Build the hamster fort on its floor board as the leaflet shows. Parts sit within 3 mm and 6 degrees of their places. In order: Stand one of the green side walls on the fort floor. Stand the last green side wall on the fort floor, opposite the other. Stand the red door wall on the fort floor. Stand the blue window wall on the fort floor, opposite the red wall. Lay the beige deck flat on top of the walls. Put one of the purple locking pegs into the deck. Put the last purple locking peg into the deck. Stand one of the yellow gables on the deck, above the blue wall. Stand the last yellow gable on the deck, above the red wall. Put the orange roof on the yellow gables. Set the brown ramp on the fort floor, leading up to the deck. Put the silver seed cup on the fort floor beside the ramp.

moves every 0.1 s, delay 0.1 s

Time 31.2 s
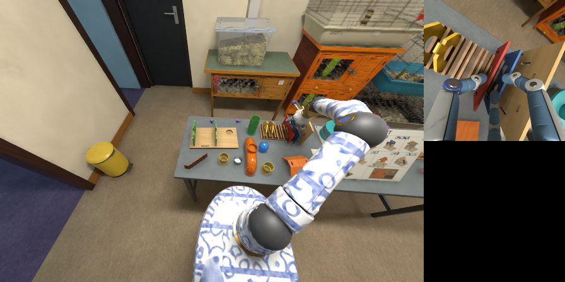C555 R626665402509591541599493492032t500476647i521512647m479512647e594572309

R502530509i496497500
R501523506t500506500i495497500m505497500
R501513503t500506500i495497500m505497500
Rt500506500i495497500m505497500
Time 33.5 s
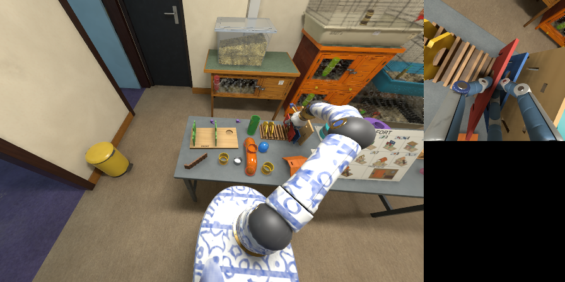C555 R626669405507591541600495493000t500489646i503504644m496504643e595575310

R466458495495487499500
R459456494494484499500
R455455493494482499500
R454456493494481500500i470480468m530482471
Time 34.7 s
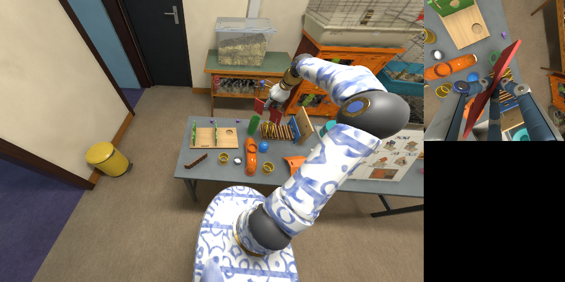C555 R566625394484596521576498565000t500489646i503504644m495504643e576550301

R437500490498480503500
R438503490499481504500
R439507490499481504500
R439510490499481504500m531482470
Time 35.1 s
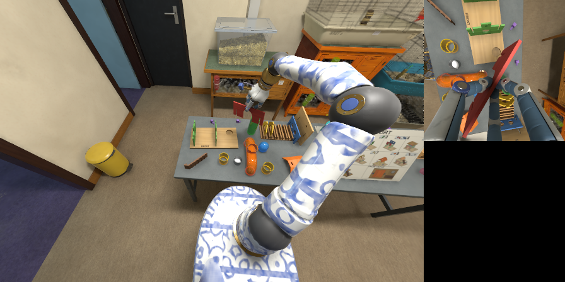C555 R539626390475596513554502584000t500488646i503504645m494503644e571549304

R440515491500481505500e495510517
R442518491500481505500e497514519
R443522491501481506500
R444525491501482506500
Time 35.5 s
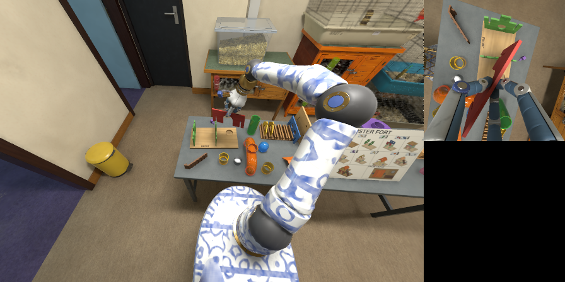C555 R514633385467594505528505596000t500488646i503504645m494503644e568554312

R444526491502482506500
R448527492502483506500
R463529494502488504500
R480528497501494503500e498517515
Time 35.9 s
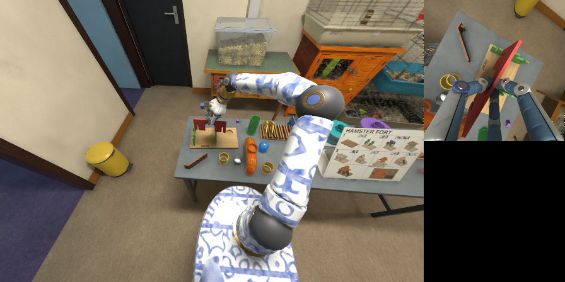C555 R491644381459591497503505600000t500488646i503504645m494503644e564562322

R493517499e502511508
Re502504502
R501500499
hold
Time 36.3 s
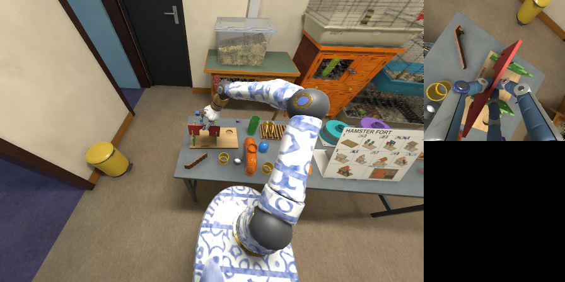C555 R488650380458591496500504600000t500488646i503504645m494503644e564565324

R500500500501499500500
R499501500503496499500
R499503500504493498500
R499503500503495498500
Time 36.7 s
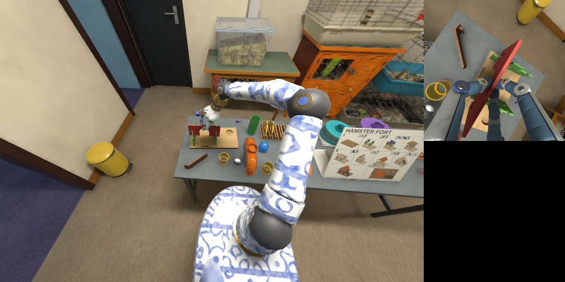C555 R487651380459591497496501600000t500488646i503504645m494503644e563565324

R500504500
R500506500
R500509500
R500513500
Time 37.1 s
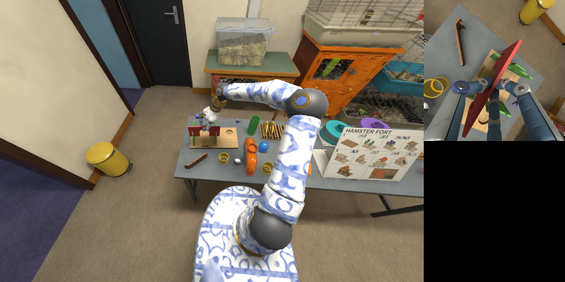C555 R487653380460592498493499600000t500488646i503504645m494503644e563566325

R500516500
R500517500
R500517500
R501515500
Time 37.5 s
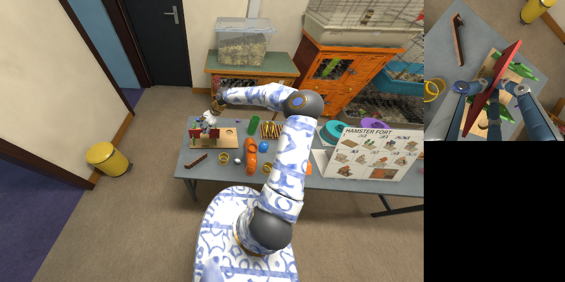C555 R487660380460592498493500600000t500488646i503504645m494503644e563569327

R501514499
R500517499
R500521500e501513508
R500523500
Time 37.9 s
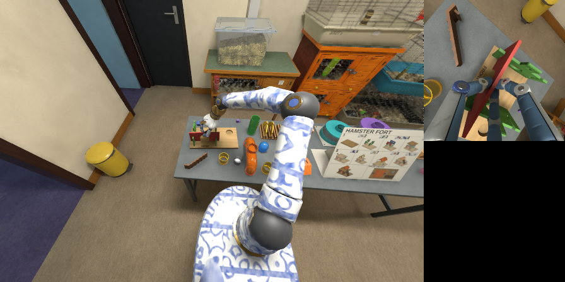C555 R487667380460592498493500600000t500488646i503504645m494503644e563573329

R500521500
R500513499
R500505499
hold
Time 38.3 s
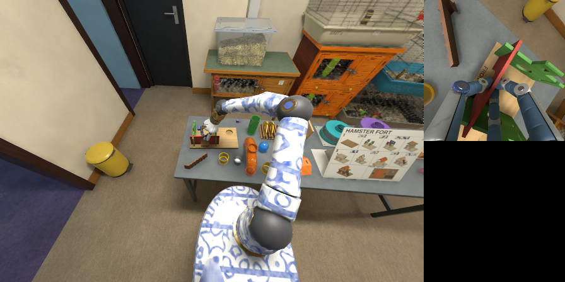C555 R487674380460591498493499600000t500488646i503504645m495503644e563576331

hold
Rt500514490i483488485m516491489
Rt500488498i509503500m490506502
Rt500489497i509503500
Rt500489496i510504500m489506502
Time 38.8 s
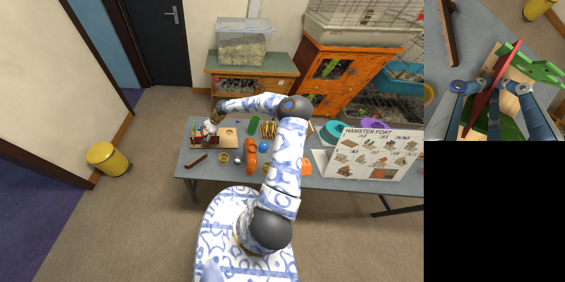C555 R487675380460592498493500600011t500481643i508506644m490506644e563576331

Rt500492500i512504501m487507502
Rt500498503i512504501
Rt500501504i514504501
Ri510505502
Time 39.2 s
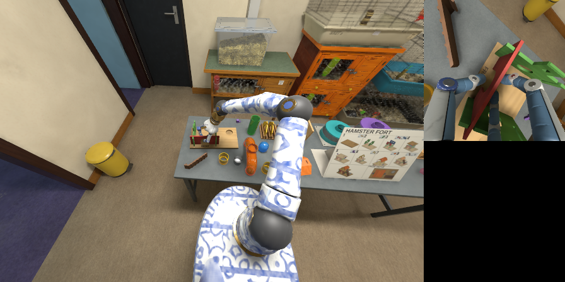C555 R487675380460592498493499600033t500475645i522511645m478513646e563576331

Rt500501501i503503501
Ri498501501
hold
Rt500499500
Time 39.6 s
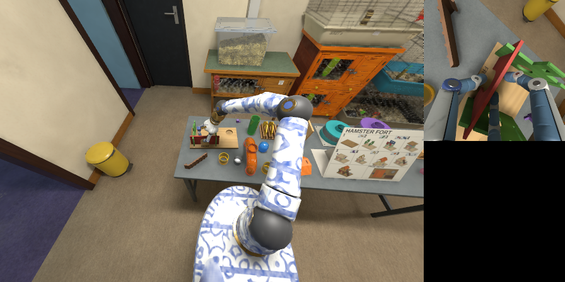C555 R487674380460592498493499600036t500476646i524513647m477513646e563576331

R501497500i498499500m502499500
R504484500t500501500i497499499m502499499
R507468500500501499500t500507498i491495497m509495497
R508454500499507498500t500501500i498499499m502499499
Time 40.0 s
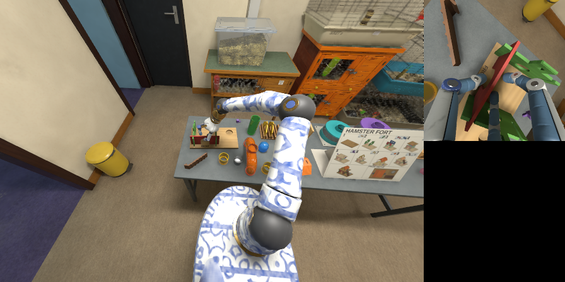C555 R489668380460592498494499600030t500478646i520512646m480512645e563572328

R511449501498513496500t500505498i492495497m508496497
R528461503497518494500t500496502i503502502m497502502e502470476
R546479505497520494500
R558493507498520495500
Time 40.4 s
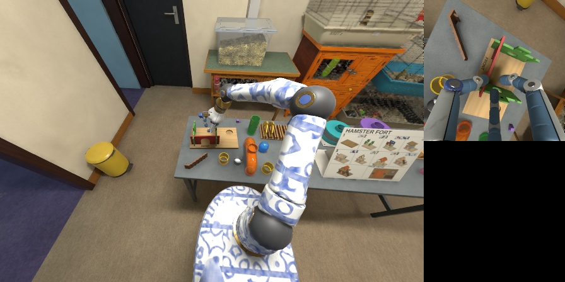C555 R501652382467594504518502598028t500477646i519511646m481511646e565559319

R560498507499519495500
R560499507499519495500
R561500507499519495500e512493485
R561500507500519495500e512495487
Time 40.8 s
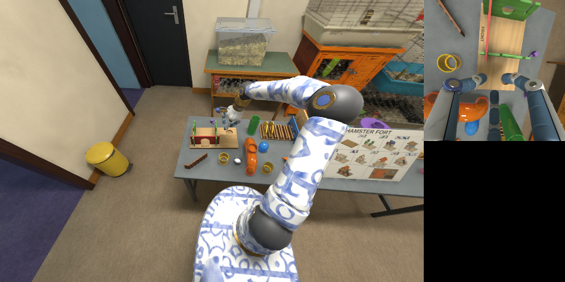C555 R527651385476596511545501589032t500476647i521512647m479512647e570554311

R561500507501519495500
R560500507501519496500
R560500507501519497500
R561500507502519497500
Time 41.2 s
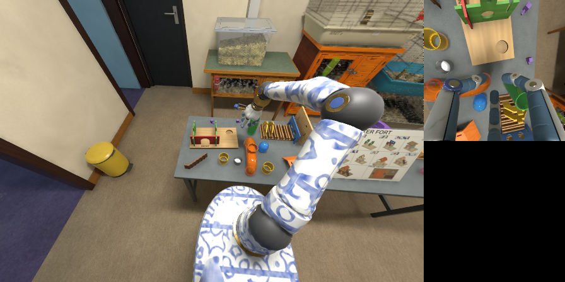C555 R553652389485597517568498573032t500476647i521512647m479512647e574553306

R560501507503519497500
R560502507503519497500e512504496
R560503507503519497500e513506497
R561504507504520498500e512507499
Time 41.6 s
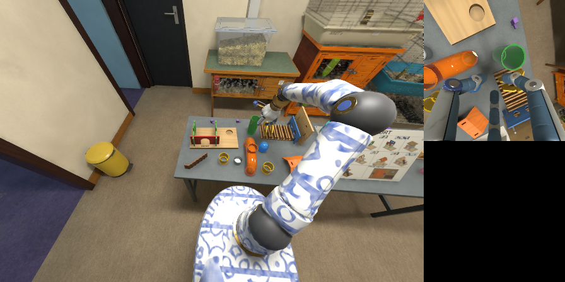C555 R579653392494597524586493551032t500476647i521512647m479512647e579555304

R560504507505519498500e512509500
R560505507505519498500e513511501
R560506507505519499500
R560506507506519499500
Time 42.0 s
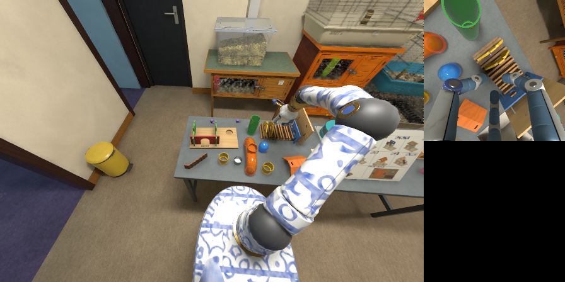C555 R605655396503595530596489524032t500476647i521512647m479512647e585559305

R560507507506519499500
R558509508507518499500
R554512508507516500500
R538519508505511500500
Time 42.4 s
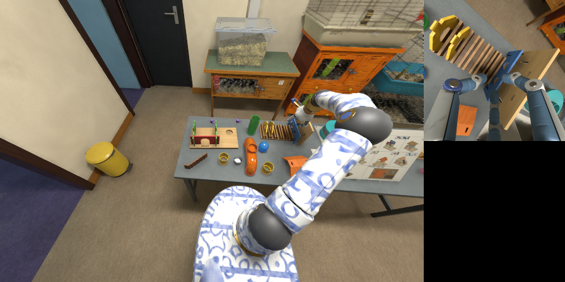C555 R630659399512592537599488497032t500476647i521512647m479512647e592568307

R521523508503506499500
R507517506501502499500
hold
hold
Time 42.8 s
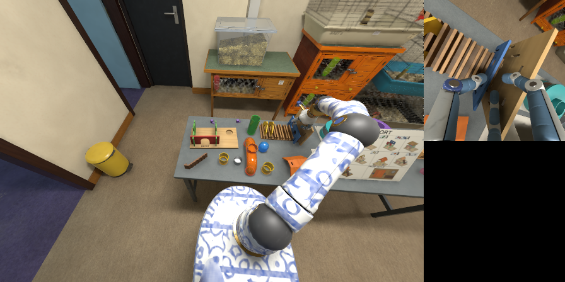C555 R635665401514592538599488492032t500476647i521512647m479512647e594574310

hold
hold
hold
R501514504500500501500t500506500i495497500m504497500
R503527507500500502500
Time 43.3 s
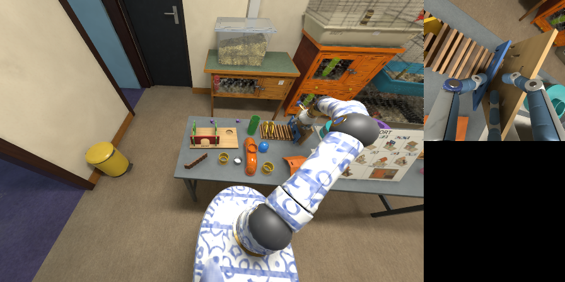C555 R635666402514591538599488492032t500476647i521512647m479512647e594576311

R503531508t500506500i495497500m504497500
R502523506t500506500i495497500m505498500e506520506
R501513503t500506500i495497500m504498500
Rt500506500i495497500m505498500
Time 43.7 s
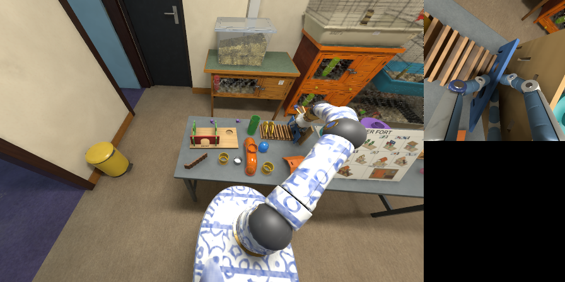C555 R636677404512592538599490492017t500484647i515509647m485509647e597584314

Rt500506500i495497500m505497500
Rt500501499i495496499
Ri494496499m505497500
Ri494495499m500500499
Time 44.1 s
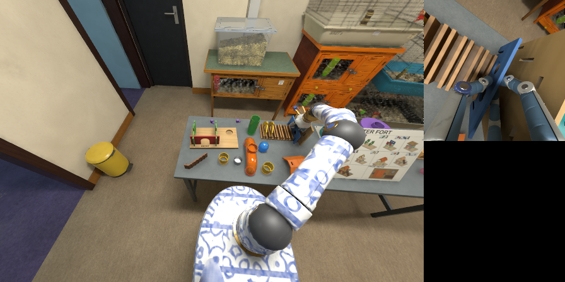C555 R636677405513592538599490492009t500487648i510507648m489507647e597584314

Ri494496499
Rt500508496i492494494m509495495
Rt500520489i478486482m523486484
Rt500530480i469480467m534480470
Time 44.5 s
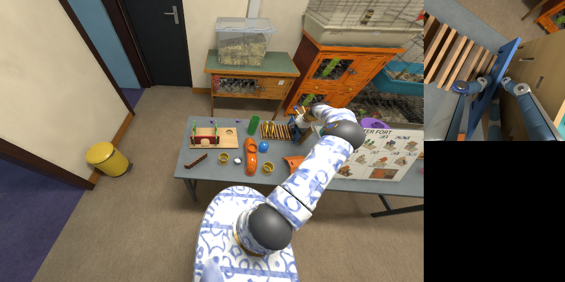C555 R636677405513592538599490492003t500487647i505505646m492505645e597584314

Rt500531478i467479465m533480467
hold
Rt500530479m532480468
hold
hold
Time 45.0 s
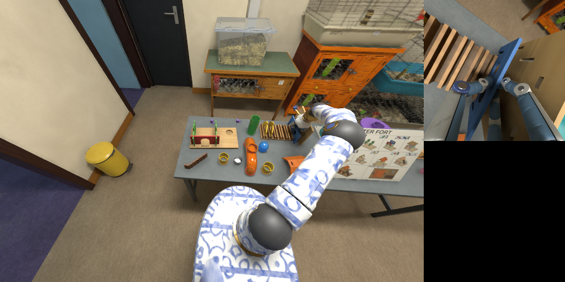C555 R636677405512592538599490492000t500489646i504504645m495504644e597584314

R500485500
R498470500
R487461500499496500500
R474461501496491500500
